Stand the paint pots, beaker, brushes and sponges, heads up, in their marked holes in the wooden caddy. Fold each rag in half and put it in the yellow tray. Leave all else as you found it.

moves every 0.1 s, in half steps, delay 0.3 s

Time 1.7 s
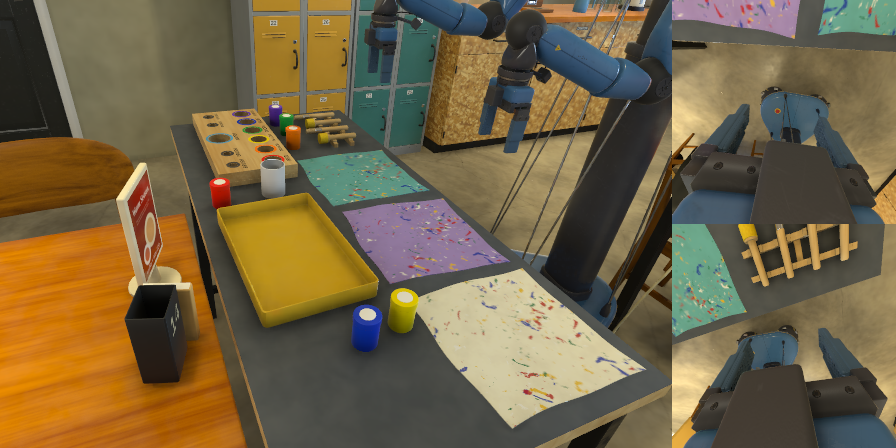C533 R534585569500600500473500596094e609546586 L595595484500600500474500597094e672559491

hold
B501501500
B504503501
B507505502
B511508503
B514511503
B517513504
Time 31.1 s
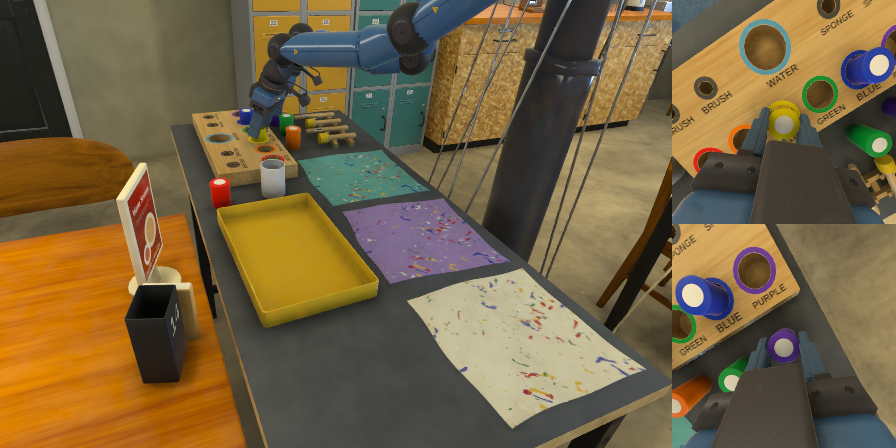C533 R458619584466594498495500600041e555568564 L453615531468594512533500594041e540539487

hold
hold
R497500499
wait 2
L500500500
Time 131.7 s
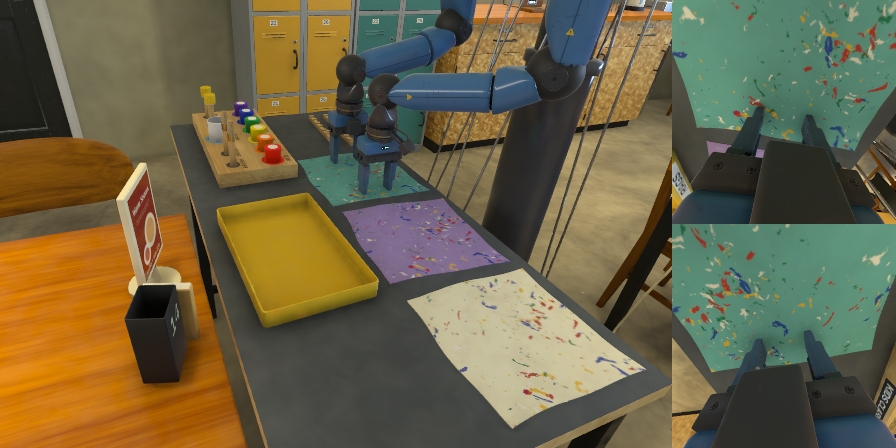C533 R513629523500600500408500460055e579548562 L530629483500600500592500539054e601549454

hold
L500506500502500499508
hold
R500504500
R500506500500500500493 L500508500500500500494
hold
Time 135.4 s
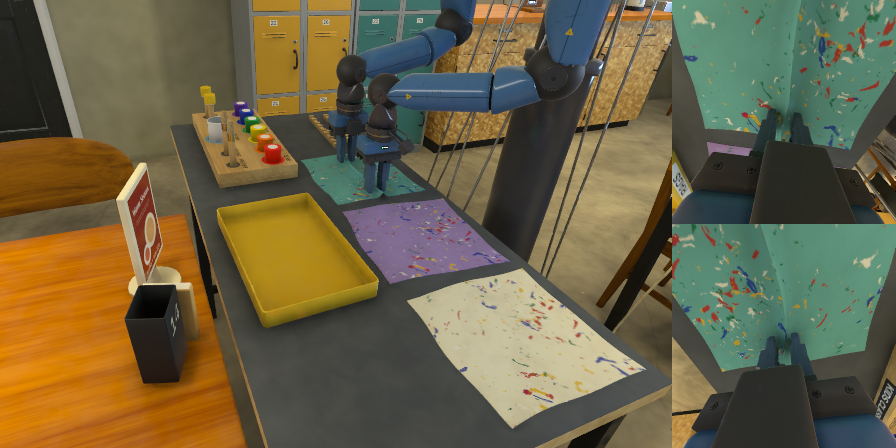C533 R513629523500600501408500460021e579548563 L530629484500600500592500539023e601549454

R498504501500500500497
L500506500500500500497
R500506500500500500497
L502504499500500500497
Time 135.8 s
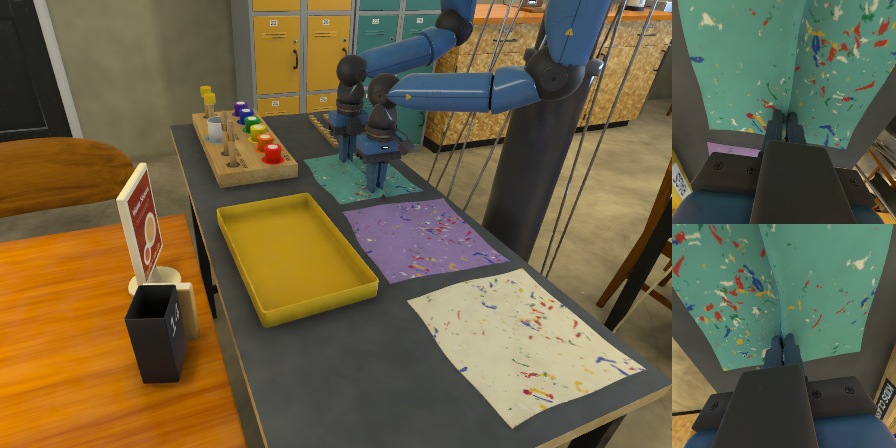C533 R513629523499600501408500460008e579548563 L530629484500600500592500539009e601549454

hold
R500504500 L500506500
hold
hold
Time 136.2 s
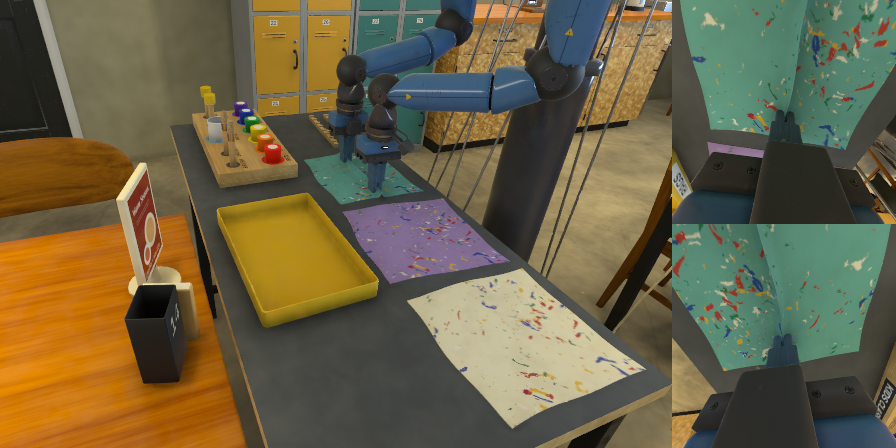C533 R513629523499600501408500460002e579548563 L530629484499600500592501539002e601549454

hold
R500496500 L502498499
R500486500 L501486497
R500470500499500498500 L499470498
R500456500 L502456499
R500450500 L502450499
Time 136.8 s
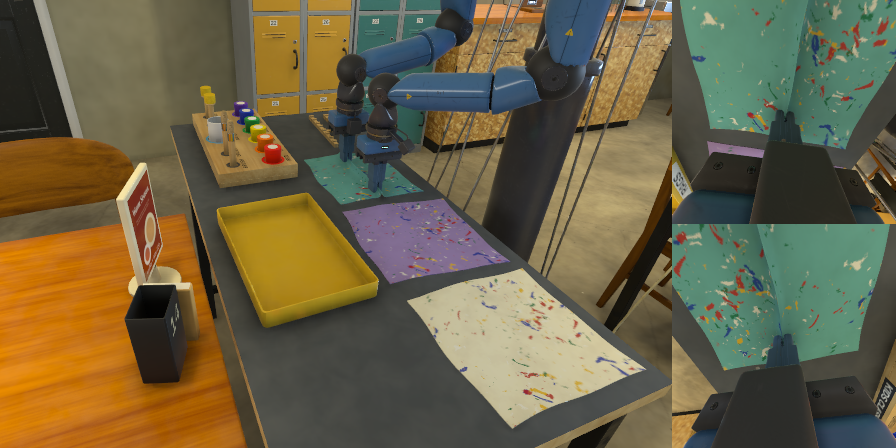C533 R513628523499600501408500460002e579548563 L530628483500600500592500539002e601549454

R498450501499502503500 L499450498
R495448498498502505500 L494448497498502504500
R492444498497502506500 L490444494497502506500
R491442496496504509500 L486442492495504507500
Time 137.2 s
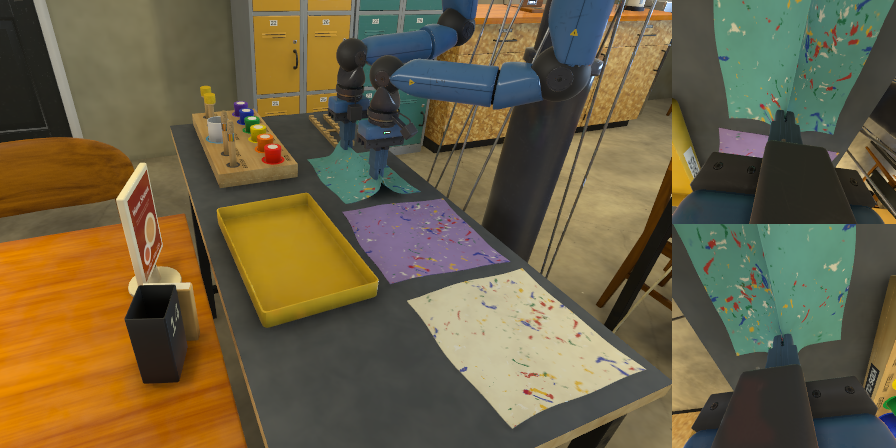C533 R513618523500600500408500460002e581548564 L530618483499600500592501539002e603549453

R488440495497504511500 L483442491494504510500
R488440495495504512500 L482440492493504513500
R486440496495506512500 L482440492493504513500
R489444497495506512500 L483444494495504512500
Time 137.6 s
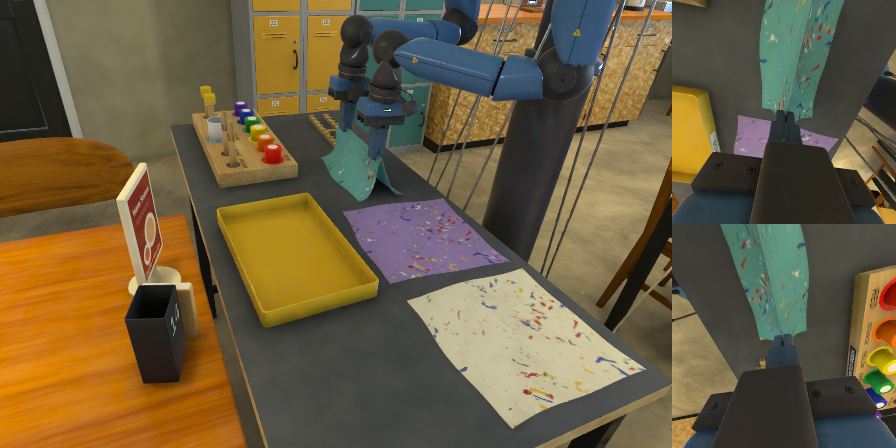C533 R511605522493600497407493463002e583548565 L527605482494600498593507537002e604549452

R489452497497504511500 L484452493497504511500
R492466498498502508500 L487464493496504509500
R494476497498502505500 L493476495
L496488498
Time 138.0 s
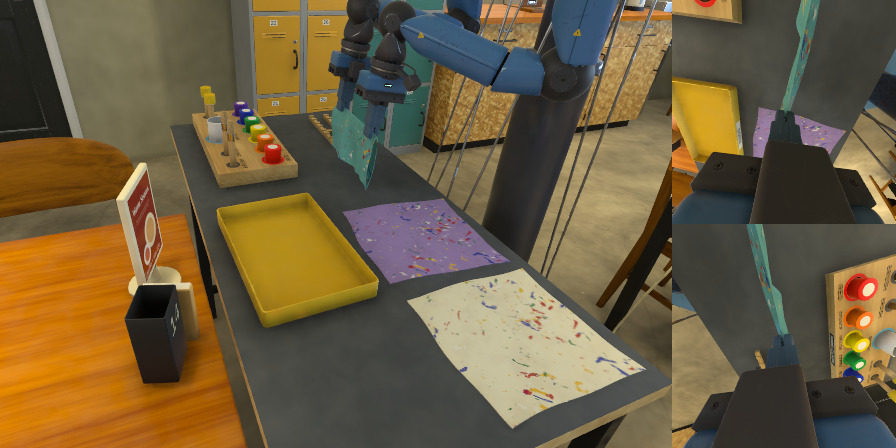C533 R508592521484599494407483467002e585548566 L523593481484599495593517534002e604548452

hold
R500500500
hold
hold
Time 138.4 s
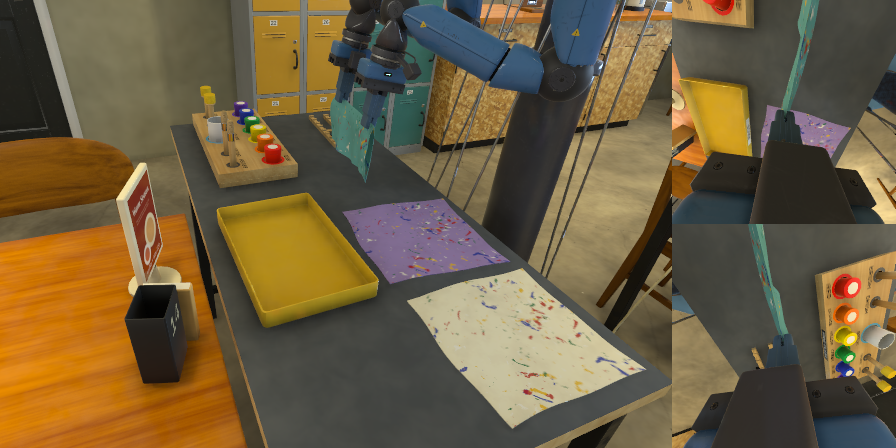C533 R507588521481598493407480468002e585548566 L521588480481598493593520532002e604549452

hold
hold
hold
hold
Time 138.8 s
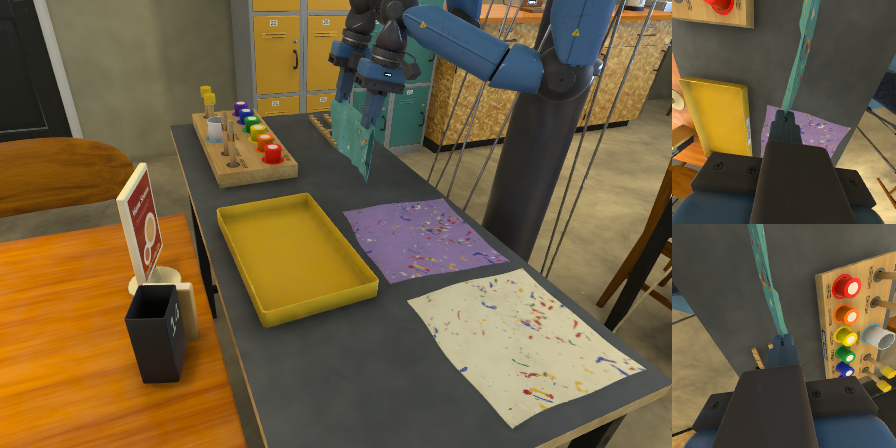C533 R507588521481598493407480468002e585548566 L521588480481598493593520532002e604549452

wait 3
B500503502
B498511506
B497522510
R502498495501500502500 B496531515
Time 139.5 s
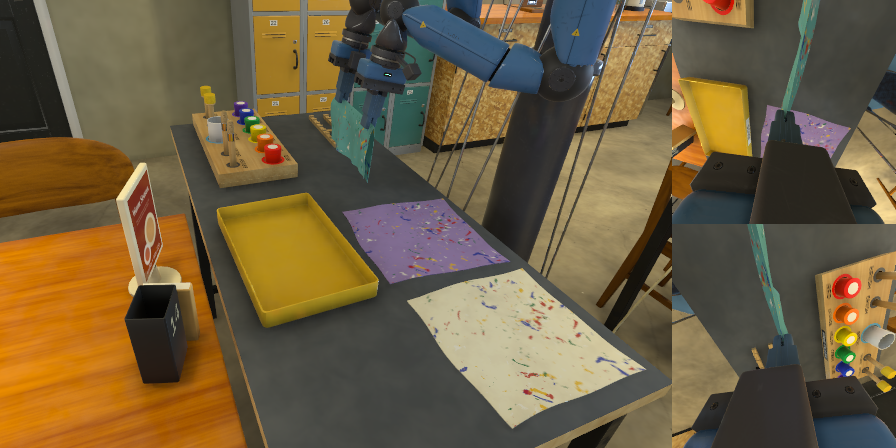C533 R507588521481598493407480468002e585548566 L521588480481598493593520532002e604549452

L506500490501500502500 B494538519
L504500491 B493544522
B493547524
B493548525
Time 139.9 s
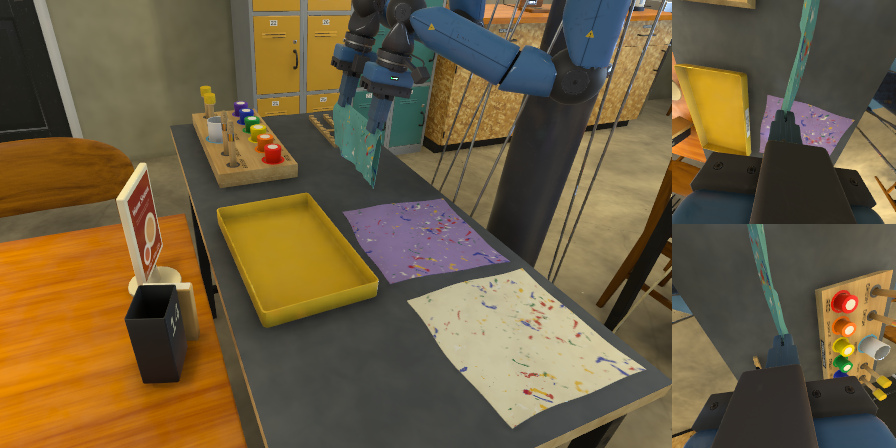C533 R510588511481598492409480465002e586548558 L525588470482598492592520535002e609549444

B493547524
B493543522
B494537519
B495531516
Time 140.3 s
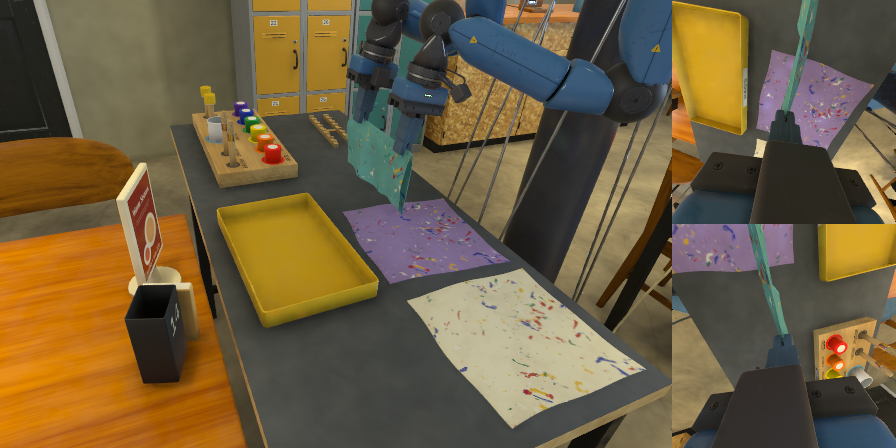C533 R519588484482598491411480459002e591548537 L538588444482598492589520541002e622549426

B497523512
B498512507
hold
hold
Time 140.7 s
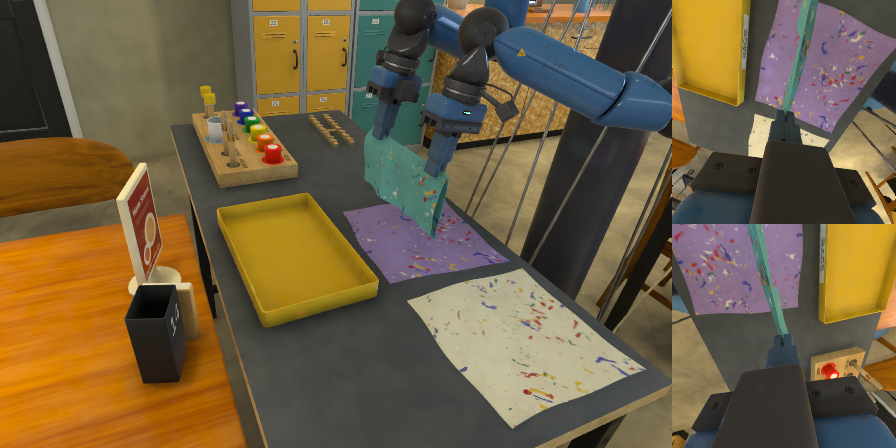C533 R528588463482598490414480453002e597548521 L549588424482598491586520547002e635549411

hold
hold
hold
hold
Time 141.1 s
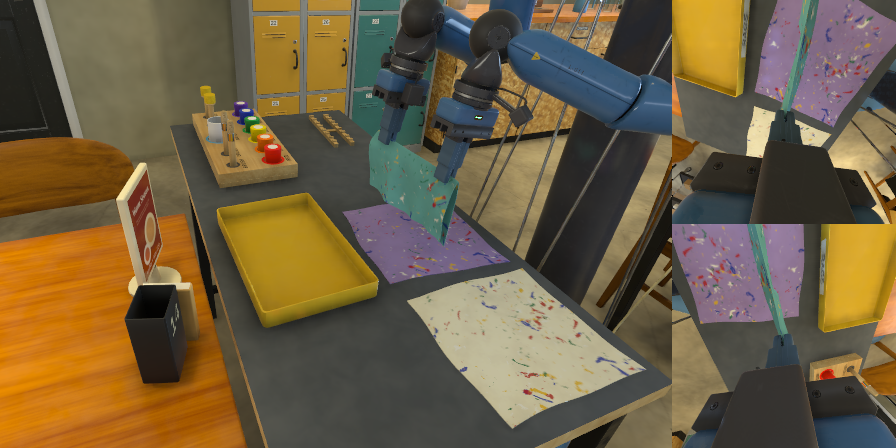C533 R530588459482598490415479452002e598548518 L551588421482598490586520548002e637549409

hold
hold
hold
R499500503
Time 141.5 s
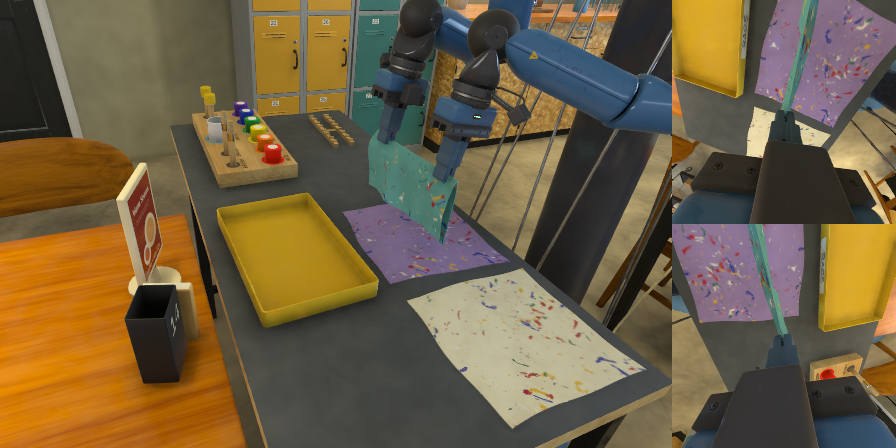C533 R530588459482598490415479452002e598548518 L551588421482598490586520548002e637549409

hold
hold
R495500496 L495500496
R484500493499502503500 L484500493499500503500
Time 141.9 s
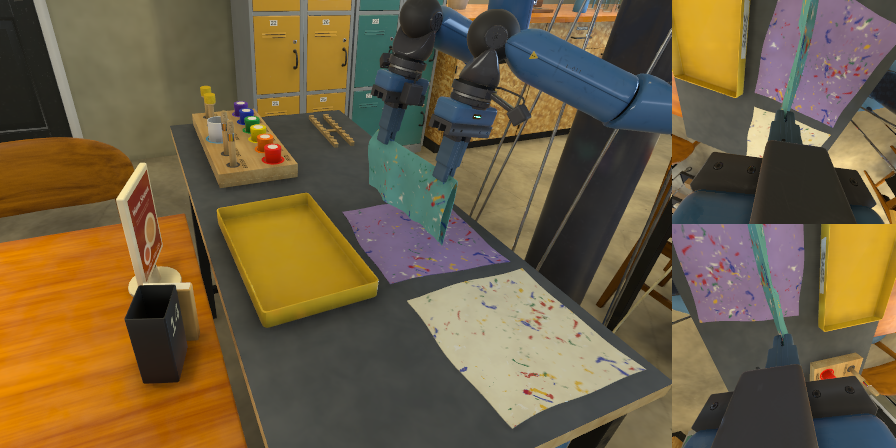C533 R529588460482598490415480452002e598548518 L551588422482598490586520548002e637549409

R473500490498502505500 L473500488498502504500
R464500486497502506500 L461498483497502506500
R451498479495502507500 L448498477496502509500
R443498472496504509500 L439500470496504509500
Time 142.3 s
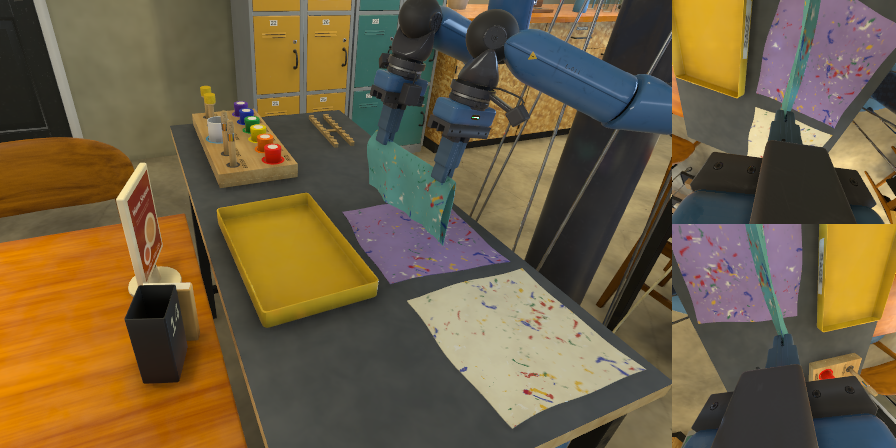C533 R528588459481598490414479453002e597548517 L549588421482598490585521548002e636549409

R434498468495504512500 L427498465494504510500
R427500465493504513500 L421498462493504513500
R423500465493504513500 L419500463493504513500
R424500467493504513500 L419500463493504513500
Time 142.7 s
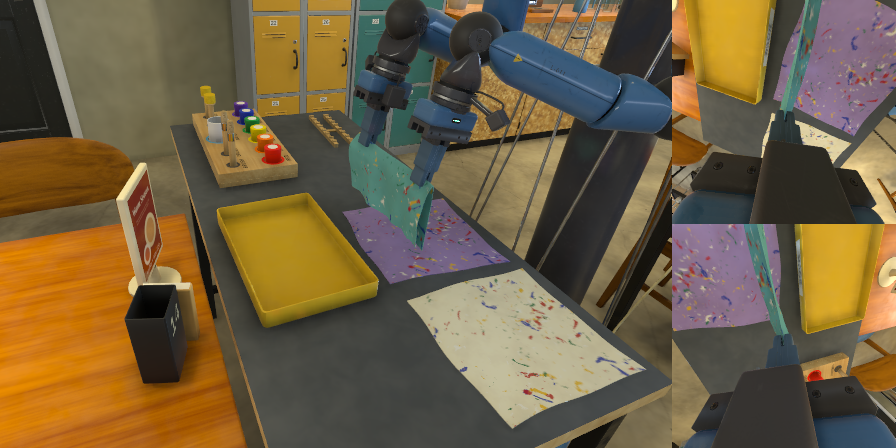C533 R518588454476596487415473455002e592548512 L538588416476596488585527545002e629549410

R427500468495504512500 L422500464493504513500
R431500468495502512500 L426500466493502513500
R435502470495502512500 L431502468493502511500
R439504473494502510500 L438504471494502510500
